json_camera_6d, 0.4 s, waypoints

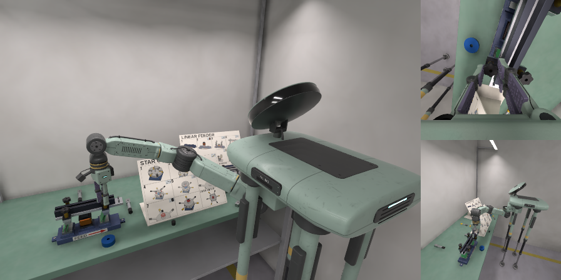R -440 245 940, -3 94 33, -69 -26 67, 26. Base. Camera 1580, 3 -94 -33
{"arm": {"position": [-0.440, 0.245, 0.940], "rotation": [-0.720, 0.209, -0.661, -0.693, -0.258, 0.673], "gripper": 0.026}, "base": [0.000, 0.000, 0.000]}

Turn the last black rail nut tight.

{"arm": {"position": [-0.440, 0.244, 0.940], "rotation": [-0.728, 0.207, -0.654, -0.685, -0.261, 0.680], "gripper": 0.038}, "base": [0.000, 0.000, 0.000]}
